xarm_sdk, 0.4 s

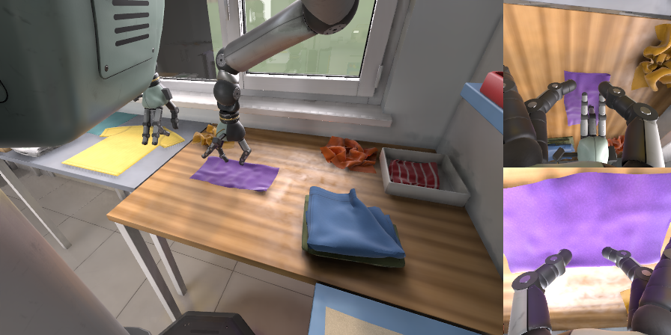R 494 -122 52, 1 2 -100, 29 96 2, 39, tips 0 -29 145, 23 101 131, 0 27 147, -23 103 129. L 522 84 160, 4 -12 -99, 96 -28 8, 28, tips 0 24 145, 23 -98 133, 0 -22 147, -23 -103 129. Base. Camera -160 -244 482, 81 8 -58, 6 -100 -5
right.set_servo_cartesian([493.5, -121.8, 51.8, 178.8, 0.5, 163.4])
right.set_gripper_position(263)
right.move_thumb(0.0, -29.5, 145.1)
right.move_index(23.0, 101.0, 130.7)
right.move_middle(0.0, 27.3, 146.5)
right.move_ring(-23.0, 102.6, 128.9)
left.set_servo_cartesian([522.3, 84.2, 159.9, 175.6, 6.0, 73.0])
left.set_gripper_position(191)
left.move_thumb(0.0, 24.1, 145.0)
left.move_index(23.0, -97.9, 133.3)
left.move_middle(0.0, -21.9, 146.6)
left.move_ring(-23.0, -102.8, 129.0)
base.move(0.0, 0.0, 0.0)

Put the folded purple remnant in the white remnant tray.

right.set_servo_cartesian([493.5, -117.4, 20.4, 178.8, 0.5, 163.4])
right.set_gripper_position(268)
right.move_thumb(0.0, -30.1, 145.1)
right.move_index(23.0, 103.0, 128.8)
right.move_middle(0.0, 27.5, 146.7)
right.move_ring(-23.0, 102.8, 128.6)
left.set_servo_cartesian([522.4, 84.2, 159.7, 175.6, 6.0, 73.0])
left.set_gripper_position(195)
left.move_thumb(0.0, 24.5, 145.1)
left.move_index(23.0, -102.5, 128.6)
left.move_middle(0.0, -22.3, 146.7)
left.move_ring(-23.0, -103.0, 129.3)
